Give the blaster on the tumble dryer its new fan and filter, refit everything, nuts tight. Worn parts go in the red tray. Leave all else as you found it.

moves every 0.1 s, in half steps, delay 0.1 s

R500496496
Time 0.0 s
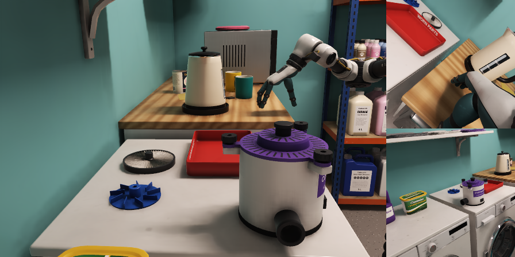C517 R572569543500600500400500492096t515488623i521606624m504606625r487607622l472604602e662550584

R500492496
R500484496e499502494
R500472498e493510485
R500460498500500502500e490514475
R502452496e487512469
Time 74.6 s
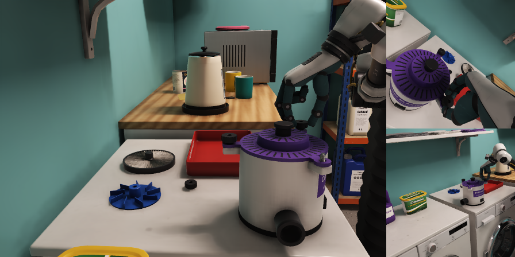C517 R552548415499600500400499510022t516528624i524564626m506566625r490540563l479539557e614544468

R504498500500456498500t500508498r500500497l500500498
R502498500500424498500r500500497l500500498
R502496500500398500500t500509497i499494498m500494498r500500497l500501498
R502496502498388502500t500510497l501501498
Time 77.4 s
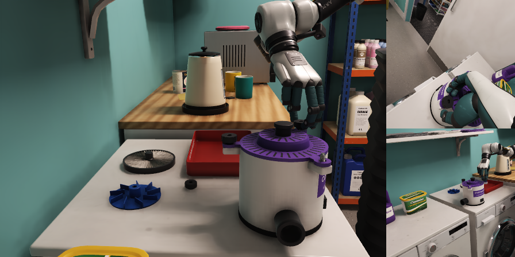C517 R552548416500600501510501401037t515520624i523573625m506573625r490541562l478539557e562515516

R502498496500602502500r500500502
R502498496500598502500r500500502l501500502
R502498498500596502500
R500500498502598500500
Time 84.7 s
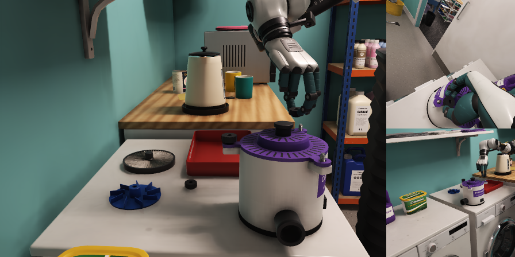C517 R547541417500600500538500408020t514529624i524563625m507567625r490543556l478542551e554502515

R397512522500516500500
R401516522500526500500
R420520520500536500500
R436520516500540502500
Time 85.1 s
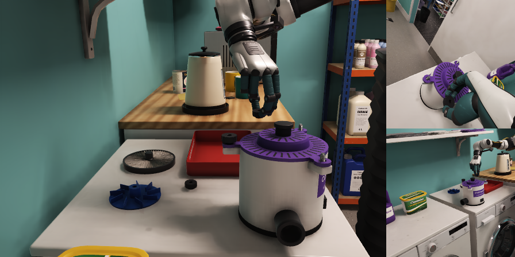C517 R528544421501600500527500404021t514529624i523563625m507567625r490543556l478542551e552496516

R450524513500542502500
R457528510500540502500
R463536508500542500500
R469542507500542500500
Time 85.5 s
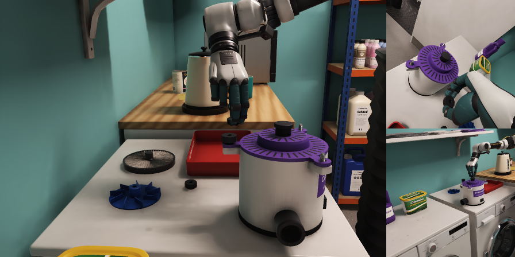C517 R518549423500600500500500400021t514529624i523563625m507567625r490543556l478542551e553497519

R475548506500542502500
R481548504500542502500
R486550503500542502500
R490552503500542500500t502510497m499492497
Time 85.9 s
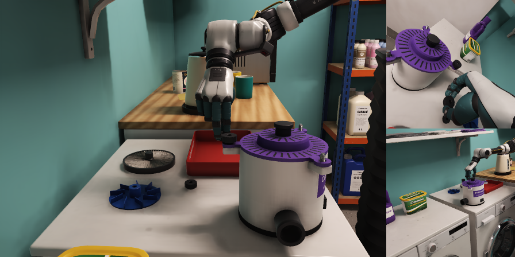C517 R512559425500600500472500404021t514529624i523563625m507567625r490543556l478542551e558508518

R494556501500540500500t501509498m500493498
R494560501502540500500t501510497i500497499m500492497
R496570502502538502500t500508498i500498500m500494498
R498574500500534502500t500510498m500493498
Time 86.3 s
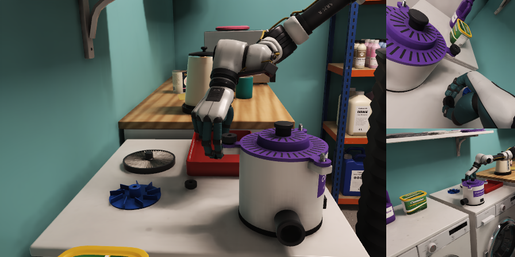C517 R510571425501600500447500415020t515530624i524563625m506567625r490543556l478542551e567521513

R502568500500522502500t500511497i499497499m500492497
R502556500500512502500t501513497i499496499
R502542500m499491497
R502530500500502500500t500510497i500497499m499492497
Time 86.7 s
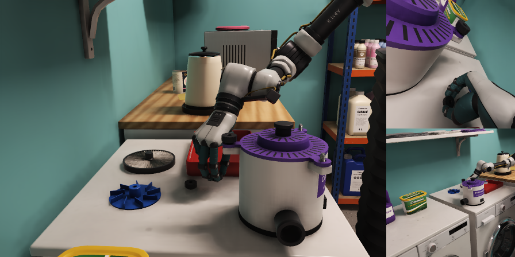C517 R510584425500600500436500423020t515530624i524563625m507567625r490543556l478542551e574529508

R502514498t500508498i500498500m500493498
R502504500
hold
Ri499498499
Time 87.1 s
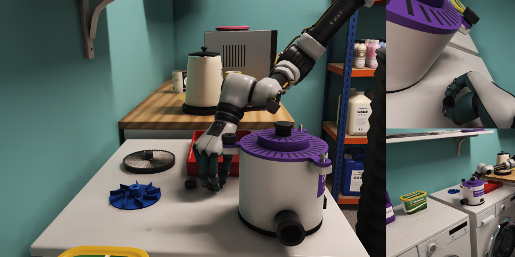C517 R510587425500600500436500423020t515529624i524563625m507567625r490543556l478542551e575530507

hold
hold
hold
R500498500
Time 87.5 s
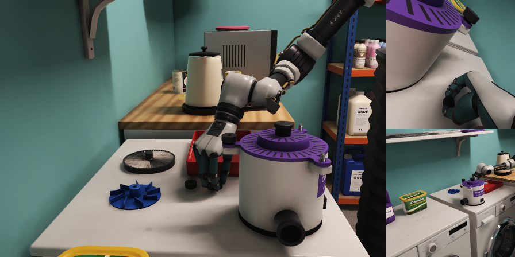C517 R510587425500600500436500423020t515529624i523563625m507567625r490543556l478542551e575530507

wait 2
R500498500
hold
Rm499494498
Rt500504499i500499500m500497499
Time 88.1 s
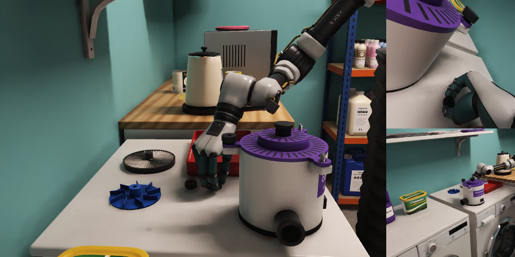C517 R510587426500600500436500423020t515529624i523563625m507566625r490543556l478542551e575530507

Rt500499500i500501500m501500500
Rt500498500i500502500m501502500
Rt500496500i500505500m500504500
Rt500491500i500509500m499509500r500499502l500499502
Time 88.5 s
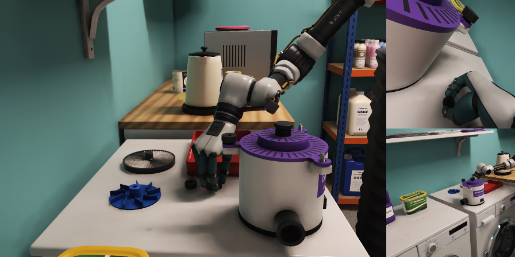C517 R510587426500600500436500423024t515527624i523565625m507568625r490543556l478542551e575530507

Ri500508500m499506500r500499504
Rt500495500r500497505l501498505
Ri500502500r500499506l500499503
hold
